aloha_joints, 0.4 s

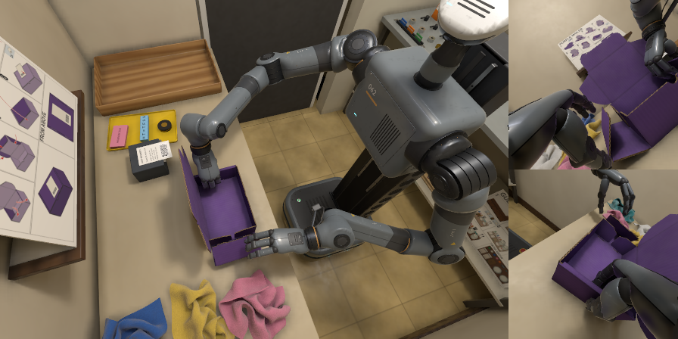R joints 53 39 -48 84 83 -77 -46, 605 -97 36, 0 -18 -98, 0 98 -18, 4, tips 16 39 123, 25 59 124, 6 60 124, -14 60 121. L joints -17 29 -21 130 -19 -33 39, 520 193 91, 62 -9 -78, -77 11 -62, 78, tips 17 1 123, 28 -93 125, 6 -94 125, -17 -94 121. Torso joints 608. Base. Camera 617 345 857, -17 -46 -87, -96 29 4
[-0.303, 0.498, -0.367, 2.268, -0.330, -0.581, 0.687, 0.81, 0.017, 0.001, 0.123, 0.028, -0.093, 0.125, 0.006, -0.094, 0.125, -0.017, -0.094, 0.121, 0.931, 0.685, -0.836, 1.462, 1.454, -1.345, -0.802, 0.04, 0.016, 0.039, 0.123, 0.025, 0.059, 0.124, 0.006, 0.060, 0.124, -0.014, 0.060, 0.121, 0.608, 0.000, 0.000, 0.000]

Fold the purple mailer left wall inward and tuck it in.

[-0.405, 0.117, -0.352, 2.096, -0.833, -0.457, 0.845, 0.81, 0.017, 0.001, 0.123, 0.028, -0.093, 0.125, 0.006, -0.094, 0.125, -0.017, -0.094, 0.121, 0.934, 0.682, -0.839, 1.459, 1.453, -1.348, -0.798, 0.00, 0.021, 0.067, 0.109, 0.024, 0.042, 0.117, 0.006, 0.055, 0.122, -0.014, 0.055, 0.119, 0.608, 0.000, 0.000, -0.001]
